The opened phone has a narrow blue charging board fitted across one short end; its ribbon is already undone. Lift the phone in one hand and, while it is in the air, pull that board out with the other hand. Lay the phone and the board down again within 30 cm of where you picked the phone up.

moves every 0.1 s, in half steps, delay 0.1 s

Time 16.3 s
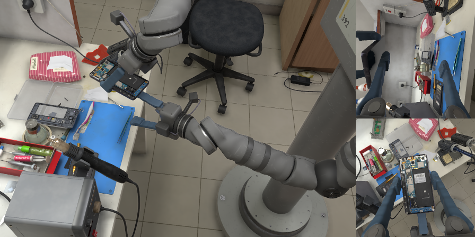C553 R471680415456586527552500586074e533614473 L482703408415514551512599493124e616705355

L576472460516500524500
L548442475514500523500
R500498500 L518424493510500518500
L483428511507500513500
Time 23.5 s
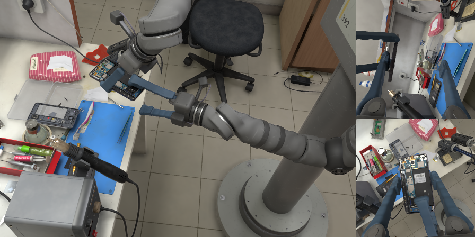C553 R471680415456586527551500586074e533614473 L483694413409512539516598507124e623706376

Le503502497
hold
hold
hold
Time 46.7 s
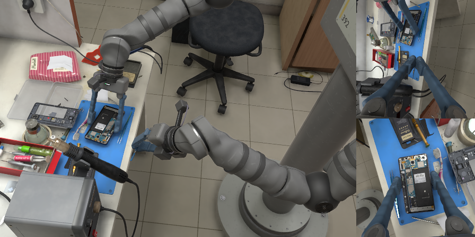C553 R457737414484586452405500531074e539651476 L486714384442573536574565487000e599697345

R500502500497500500510
R500502500497500500507
hold
hold
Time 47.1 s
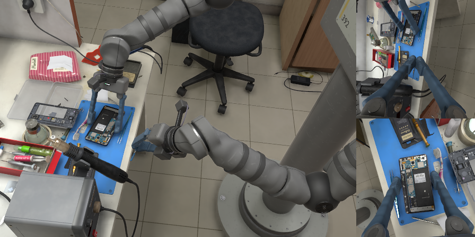C553 R457737414484586451405500531084e540651476 L486714384442573536574565487000e599697345

hold
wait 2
R499498499
R499490499 L493506501499498499500
R500474500 L482516504499498496500
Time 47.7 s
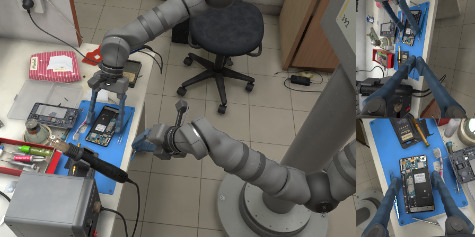C553 R457737414484586451405500531081e540651476 L485714384442573536575565487000e599697345

R500456503 L463532509497496492500
R501442504 L445548513496494490500
R506434508 L435558517496492487500
R514430517497500500500 L434562516494494489500
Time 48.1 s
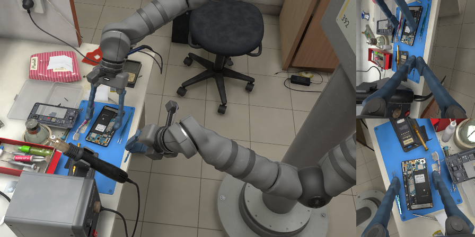C553 R457729414484586451405500531081e538647484 L478720385445577533578561488000e592694349

R524420530496502501500 L441560514497494492500
R535408547492502503500 L449558511
R545398559489504503500 L459552510499498499500
R551392568487504501500 L467548507
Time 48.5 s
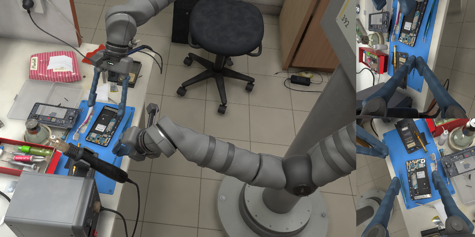C553 R462716420482584449405499532081e538640503 L469730388448579531581558489000e585690353

R552392566487504501500 L476540507
R550394564487504501500 L486532506
R544410555490504501500 L492526503
R533428544492502500500 L497522500
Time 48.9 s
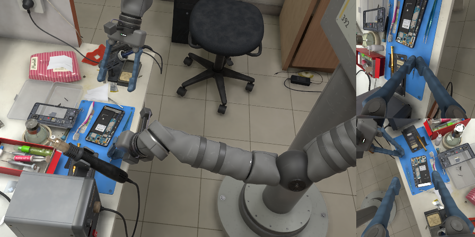C553 R469699430479580444406500535081e543633523 L466735389448579531581558489000e583689354

R523452528 L499520499
R513472516
hold
hold
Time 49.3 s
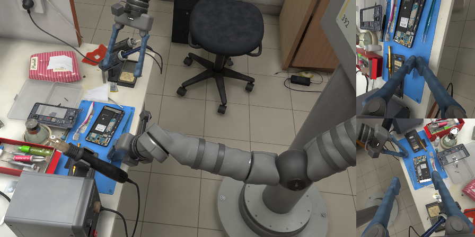C553 R472693434479579442407501536081e546630529 L466738388447579531581558489000e583689355

hold
hold
L500500500500500500510
hold
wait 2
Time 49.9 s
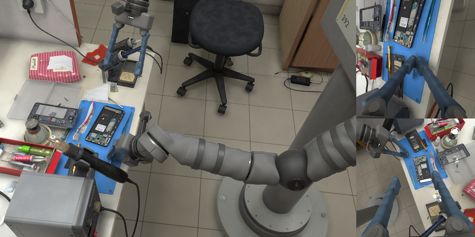C553 R472693434479579442406501535081e546630529 L466736389447579531580559489015e583689355

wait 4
L504506499
hold
L508500497
L514492497
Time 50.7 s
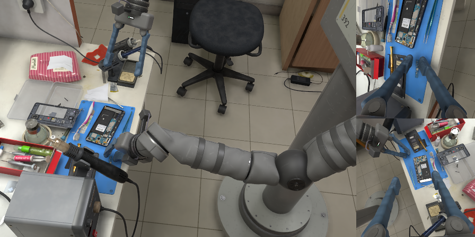C553 R472693434479579442406501535081e546630529 L466736389447579531580558489015e583689355

L520484494
L523474494
L534464491
L548450491
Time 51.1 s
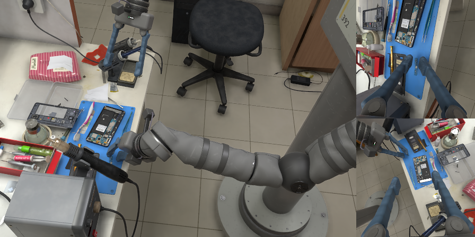C553 R472693434479579442406501535081e546630529 L470733387447579531581558489016e586691353

L562434489500500500540
L576422486501500499540
L585414483501500499540e548524472
L589410482501500499540
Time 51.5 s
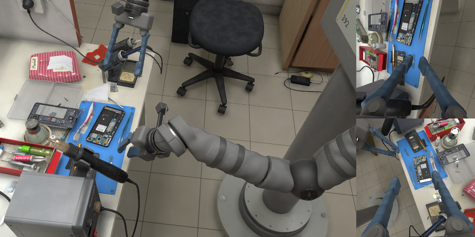C553 R472693434479579442406501535081e546630529 L480722385447579531581558489016e593695350

L588412483499500499540
L582418483499500499535
L571430486
L555446487
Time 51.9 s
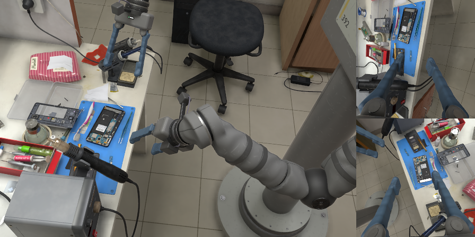C553 R472693434479579442406501535081e546630529 L493709383447579530581558489059e599698347

L538464493
L520480497
hold
hold
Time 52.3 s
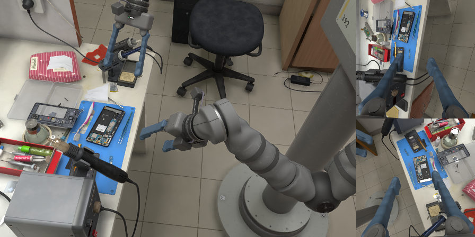C553 R472693434479579442406501535081e546630529 L498704382447579530581558489060e600698345

hold
hold
hold
hold
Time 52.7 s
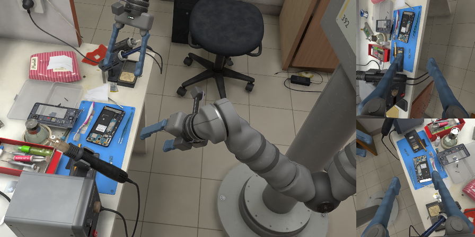C553 R472693434479579442406501535081e546630529 L498704382448580530581558489060e600698345

hold
hold
hold
hold
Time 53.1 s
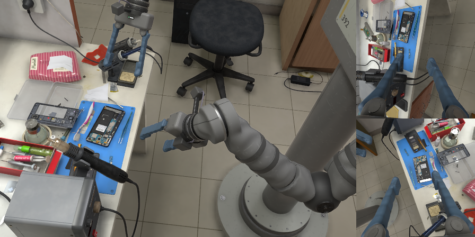C553 R472693434479579442406501535081e546630529 L498704382448580530581558489060e600698345

done
